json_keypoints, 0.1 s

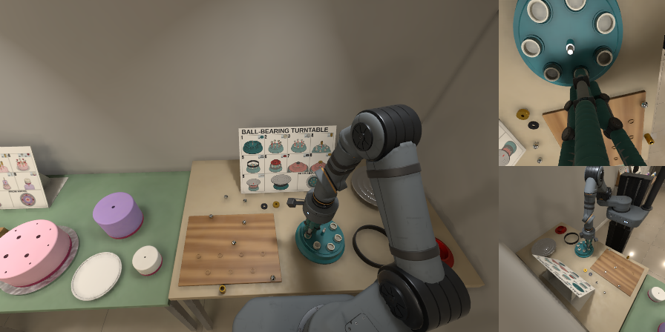R 421 -67 92, 0 0 -100, -87 -50 0, 18. Base. Camera 19 166 878, 68 -2 -73, -3 -100 0
{"arm": {"points": [420.2, -67.4, 212.1, 436.9, -57.7, 92.2, 404.3, -76.5, 92.0]}, "base": [0.0, 0.0, 0.000]}

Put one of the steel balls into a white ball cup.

{"arm": {"points": [421.2, -66.9, 203.4, 435.4, -58.6, 83.5, 407.8, -74.5, 83.3]}, "base": [0.0, 0.2, 0.000]}
